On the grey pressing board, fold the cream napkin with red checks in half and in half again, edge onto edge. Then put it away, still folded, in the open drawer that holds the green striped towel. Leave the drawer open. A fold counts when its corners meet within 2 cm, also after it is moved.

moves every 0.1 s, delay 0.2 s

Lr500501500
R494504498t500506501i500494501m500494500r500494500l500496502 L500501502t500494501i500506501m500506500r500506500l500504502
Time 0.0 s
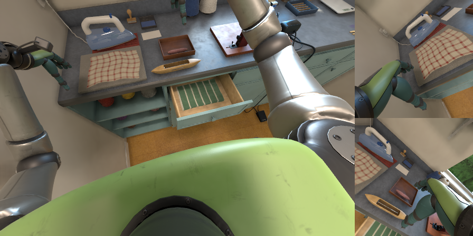C567 R500564387500600499468501595096t515488623i521606624m504606625r487607622l472604602e573564337 L388592337500600499532500405096t515512623i521394624m504394625r487393622l472396602e388603255

R486510496t500511501i500489501m500488500r500488500l500491504 L499503504500501500500t500489501i500511501m500512500r500512500l500509504
R476516494501500500500t500511501i500488501m500488500r500488500 L498505507t500489501i500512501m500512500r500512500
R468521491t500512500i500488500m500488500r500488500 L497506509501501500500t500488500i500512500m500512500r500512500
R464525490501500500500t500512500i500489500m500488500r500488500l501495503 L497507510502502500500t500488500i500511500m500512500r500512500l501505503
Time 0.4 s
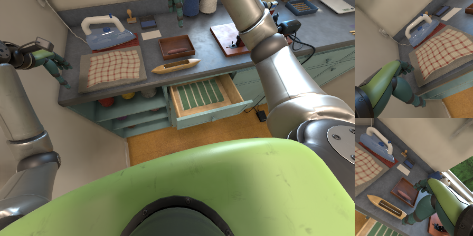C567 R496567386500600500468500595086t515496624i521597626m504598625r487598622l472598605e571565337 L388593338500600499531500405086t515504624i521403626m504402625r487402622l472402605e388603255

R460528488501500501500t500512500i500489500m500488500r500488500l501491503 L497508511t500488500i500511500m500512500r500512500l501509503
R459528488t500512500i500489500m500488500r500489500l501487503 L497509513501502501500t500488500i500511500m500512500r500511500l501513503
R458529488501500500500t500506500i500498500m500499500r500495500 L497510515501502501500t500491500i500504500m500502500r500505500l500510501
R459528489502500500500t501516498i500493499m500497499r500496500l500493500 L496511516502503500500t499500500m500501500l500502500
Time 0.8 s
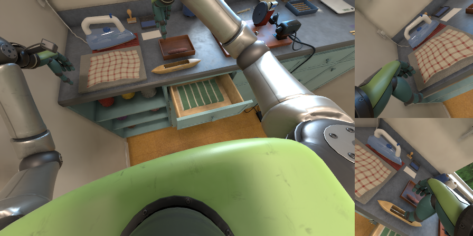C567 R480578382499600501468499595058t515510624i521583626m504583625r488583622l473589609e562571338 L387596343500600501529501404058t515490624i521417626m504417625r488417622l473411609e389604255

R460528489t500501500i500498500m500498500l500498500e473510496 L496510515t500502500i500501500m500501500r500502500l500503500
R459528488501501501500t500505500i500495500m500496500l500498500e472509495 L497509514501502500500t501490498i500508499m500506499
R459528489501501501500t499495500i500501500 L497508512501502501500t500498500i500503500m500502500l500503500
R462527489t500497500 L497507510502502501500t500491499i500505499m500503499
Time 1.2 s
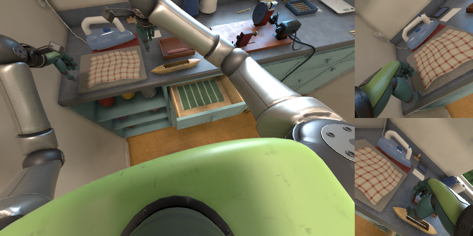C567 R462590377500600503468497595043t515520624i521577625m504579625r488578622l473581609e550576336 L385601349499600503526503403051t515487624i521421626m504420625r488421622l473418609e390604257

R464525489501500501500i500501500 L498506509t500504500i500497500m500499500
R470520491 L498505507t500503500
R477516494501500500500 L499503506501501500500m500499501
R486510496501500500500 L499503504
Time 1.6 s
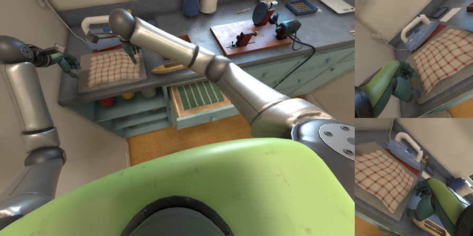C567 R446601372499600504469496595046t515517624i521577625m504577625r488578622l473580609e537580333 L384604354499600504523504403042t515481624i521425625m504423625r488422622l473420609e391604258

R495504498
hold
hold
R500501500 L500501500
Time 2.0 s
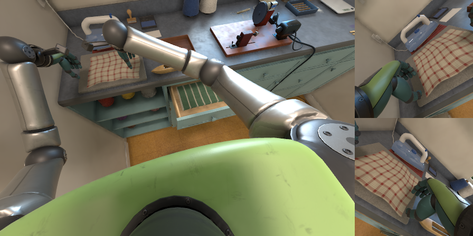C567 R441605370499600505469495595046t515517624i521577625m504577625r488578622l473580609e531582331 L383605355499600505523505403046t515484624i521423625m504422626r488422622l473420609e391604259

R499508501 L500508500
R499516501 L500516501
R499523500 L500524502
R499529500e504510496 L500528502
R500529500 L500529501
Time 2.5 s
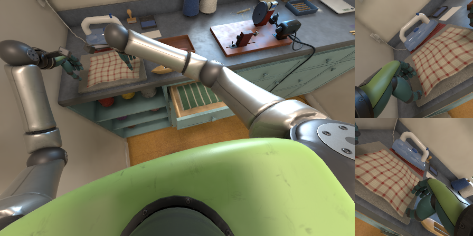C567 R441608371498600505469495595046t515517624i521577625m504577625r488578622l473580609e531584330 L383608355499600505523505403046t515484624i521423625m504422626r488422622l473420609e392605257

R500524500 L500525501
R500519500 L500518500
R500513501 L500513500
R500506500 L500506500
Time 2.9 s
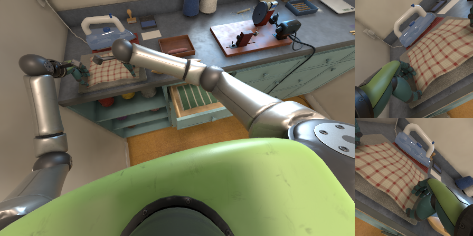C567 R440620370498600505469495595046t515517624i521577625m504577625r488578622l473580609e532588328 L383620356499600505523505403046t515484624i521423625m504422626r488422622l473420609e394609254

R500502500
L500501500
Lt500500501
hold
R500502500501500500500 L500502500
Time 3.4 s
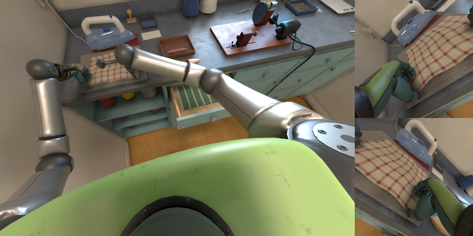C567 R440623371498600505469495595046t515517624i521577625m504577625r488578622l473580609e533589327 L383623356499600505523505403046t515484624i521423625m504422626r488422622l473420609e395610253

R500504500 L500504500
Rt500499501
Rt500499501 Lt500501500
R500504500
hold
Lt500502500
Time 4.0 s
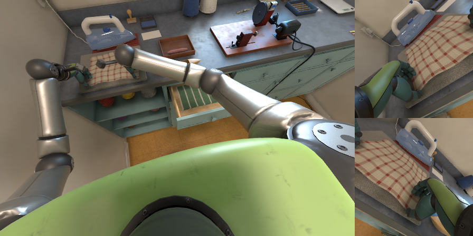C567 R440623371498600505469494595045t515517624i521577625m504577625r488578622l473580609e532589327 L383623356499600505523505403045t515483625i521423625m504422626r488422622l473420609e395610253

hold
Rt500498500
L500504500
Rt500497500
Lt500502500
R500504500500500500500
R500504501497500499500 L500504501497500499500
R500504501492500497500 L500503501492500498500
R500503501492500497500 L500503501492500498500
R500502500
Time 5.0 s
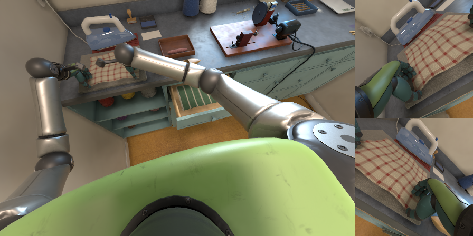C567 R440623371499600501469499595046t515517624i521577625m504577625r488578622l473580609e532589327 L383623356500600501523501403046t515484624i521423625m504422625r488422622l473420609e394610254

Rt500501500 Lt500499500
Lm500501500
Rt500502500i500499500r500499500 Lr500501500l500501500
R500503500501500500500t500505500i500495500m500495500r500495500l500497500 L500503499500500500500t500495500i500504500m500505500r500505500l500505500
R500504499503500501500t500505500 L500504499502500501500
Rt500505500i500495500r500495500l500496500 L500504499503500501500t500495500i500504500r500505500l500505500
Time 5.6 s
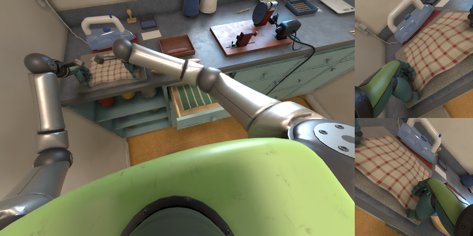C567 R440623371501600497469503595047t515516625i521577625m504578625r488578622l473580609e530588328 L383623356501600497523497403047t515484624i521423625m504422625r488422622l473420609e394608257

R501503499t500505500i500495500m500495500r500495500l500497500 Lt500496500i500504500m500504500r500505500l500505500
R501503500500500500500i500495500m500495500r500495500l500496500 L500503499t500496500i500504500m500504500r500505500l500505500
Rt501505500i500495500r500495500l500496500 Li500504500m500504500r500505500l500505500
Rt501506500i500495500m500495500r500495500l500496500 Lt500496500i500504500m500504500r500505500l500505500
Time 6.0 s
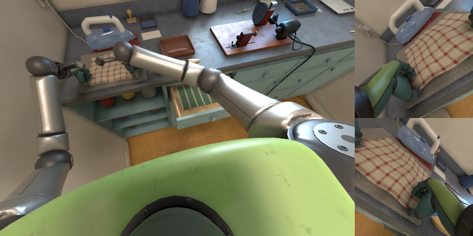C567 R440623371500600500469500595037t514520625i521572625m504572625r488571622l473575609e531589327 L383623356500600500523500403037t515480624i521427625m504427625r488429622l472427609e394609255

Ri500495500m500495500r500495500l500496500 Lt500495500i500504500m500504500r500505500l500505500
Rt501507499i500494500m500495500r500495500l500495500 Lt500495500i500504500m500505500r500505500l500505500
Rt500508499i500494500m500495500r500495500l500495500 Lt500494500i500504500r500505500l500505500
Ri500494499m500495500r500495500l500495500 Lt500493499i500504500m500505500r500505500l500505500
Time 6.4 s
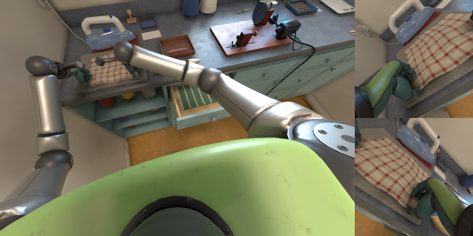C567 R440623370500600500469500595029t515522625i521567626m504566625r488565622l473570609e531589328 L383623356500600500523500403031t515478625i521432625m504431625r488436622l472433609e394609255

Rt500505500i500493499m500495500r500494500l500495500 Lt500493499i500504500m500505500r500505500l500505500
Rt500504500i500493499m500495500r500494500l500494500 Lt500493499i500504500m500505500r500505500l500505500
Rt500504500m500495500r500494500l500494500 Lt500495500i500505500m500505500r500505500l500505500
Rt500505500i500495500m500495500r500494500l500494500 Lt500496500i500505500m500505500r500505500l500505500
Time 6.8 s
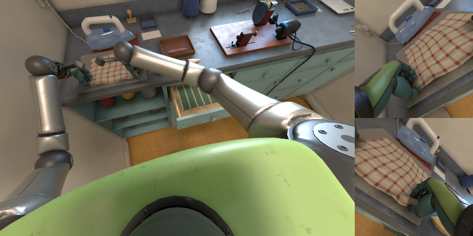C567 R440623371500600500469500595016t515529624i521561625m504560625r488558622l472564610e531589327 L383623356500600500523500403021t515473624i521436625m504437625r488442622l472440609e394609255

Rt500505500i500496500m500495500r500494500l500494500 Lt500496500i500506500m500505500r500505500l500506500
Rt500506500i500496500m500495500r500494500l500494500 Lt500495500i500507499m500505500r500506500l500506500
Rt500508500i500495500m500495500l500494500 Li500502499m500505500r500506500l501506500
Rt501509499i500496500m500495500l500494500 Lt500495500i500501499m500505500
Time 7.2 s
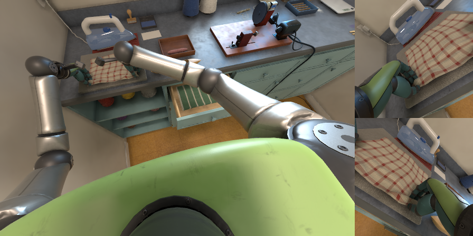C567 R440623370500600500469500595009t515531625i521556625m504555625r487552622l472557610e531589327 L383623356500600501523501403013t515468624i521439626m504442625r488447622l472445609e394609255

Rt501510499i500495500m500494500 Lt500495500m500505500
R501497501502500500500t501510499i500495499 L501496499500500500500t500495500m500505500
R502487500503500500500t501507498i500498499m500498499 L501487499502500500500t500495500m500505500
R503475497504500501500t501513496i499494498m501495497 L502474498504500501500t500495500m500505500
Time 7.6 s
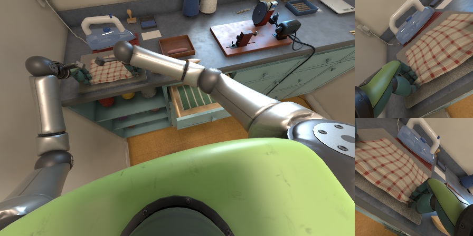C567 R440623370500600500469500595000t515535626i521551626m504549626r488548622l472550610e531589328 L383623356500600500523501403003t515462624i521441625m504448626r488453622l473451609e394609255

R504467495505500502500t501519494i499491497m501493497e507490507 L503467497505500501500t500494500
R504469494505500502500t502522493i499491497m501493497e507490507 L503469497505500501500t500493499
R504477495504501501500 L503477497504500501500t500492499r500499500l500499500
R502486496503500501500 L502486498t500491497i500503499m500505497
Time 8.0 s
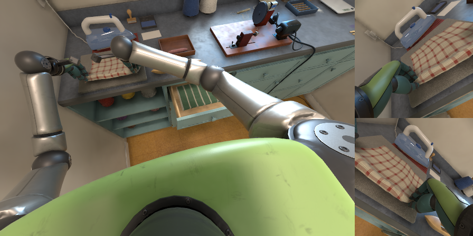C567 R441614369498600506469494595000t515536626i521550626m504549626r488548622l472549610e533586329 L384614355498600506523506403000t515461625i521441625m504450627r488453622l473451609e393608255

R501494499 L501495499t500487494i500506498m501507496r500500499
R501499500500500500500 Lt500482494i499510498m501508496r500501500l500501500
R500500500 Lt500483494
Li499508498
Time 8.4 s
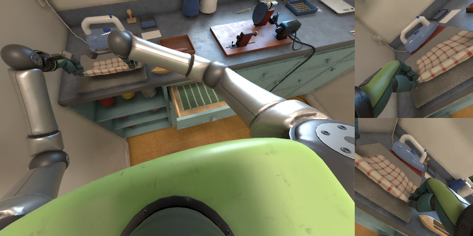C567 R442607368497599510469489594000t515537626i521550626m504549627r488548622l472549610e535585330 L385607355497600509523510403000t517457625i521442625m504450627r488452622l473450609e392607256

hold
hold
R501502509 L500501510
R501503518499500500500 L501502520
R502506525 L501504528499500500500
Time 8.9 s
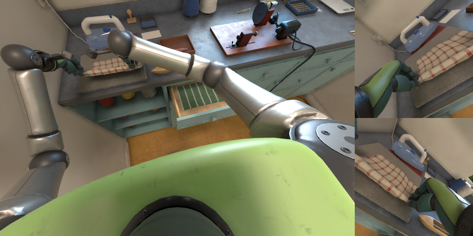C567 R442607368497599510469490594000t515537626i521550626m504549627r488548622l472549610e535584331 L385607355498600509523509403000t517457625i521443626m504450627r488453622l473451609e393607257

R501508527498500499500 L500506532
R499512528498500499500 L498510533498500500500
R497514527498500499500 L497514531498500499500
R497518523498500499500 L496518527498500499500
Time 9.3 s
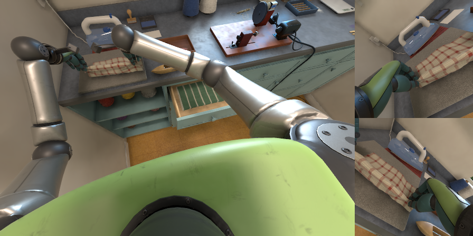C567 R443610379498600507469493595000t515537626i521550626m504549627r488548622l472549610e533583331 L385610368498600507523508403000t517457625i521443626m504450627r488453622l473451609e396602267

R497520519497500500500 L496522523497500500500
R497520512497500500500 L497522515497500500500
R499516506498500499500 L498518507498500500500
R499509501 L499510502
